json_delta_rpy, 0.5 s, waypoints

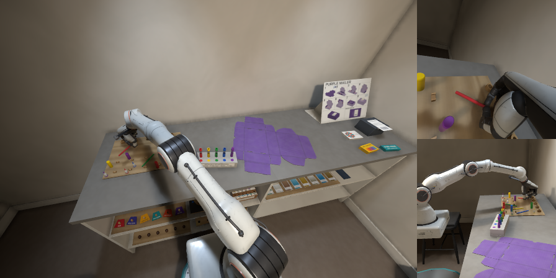R 799 459 813, 0 1 -100, 74 67 1, 0, tips 24 54 154, 26 77 156, 9 62 99, -14 57 88, -30 57 79. Base. Camera 23 139 1519, 70 -17 -69, -24 -97 0

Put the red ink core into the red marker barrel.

{"arm": {"position": {"x": 0.8, "y": 0.4, "z": 61.9}, "rotation": {"roll": -0.7, "pitch": -0.5, "yaw": 0.0}, "thumb": {"thumb_x": 0.3, "thumb_y": 2.8, "thumb_z": -1.2}, "index": {"index_x": 1.0, "index_y": -2.9, "index_z": -1.1}, "middle": {"middle_x": 0.0, "middle_y": 0.9, "middle_z": -6.8}, "ring": {"ring_x": -0.8, "ring_y": 1.6, "ring_z": -5.6}, "little": {"little_x": -0.6, "little_y": 2.1, "little_z": -5.0}}, "base": {"forward": 0.4, "left": -0.6, "turn_left": 0.0}}
